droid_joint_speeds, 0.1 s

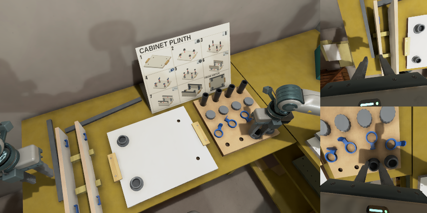R joints 86 77 -85 130 -90 91 -107, 428 -400 41, 0 0 -100, -34 -94 0, 37. L joints 131 63 -124 108 107 -88 39, 532 422 170, 0 0 -100, 0 -100 0, 44. Torso joints 605. Base. Camera 245 114 817, 50 -19 -84, -37 -93 -1

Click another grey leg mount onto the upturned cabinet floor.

[0.12, -0.02, 0.09, 0.00, 0.15, 0.14, 0.02, 0.79, 0.00, 0.00, 0.00, 0.00, 0.00, 0.00, 0.00, 0.65, 0.000, 0.000, 0.000, 0.00]
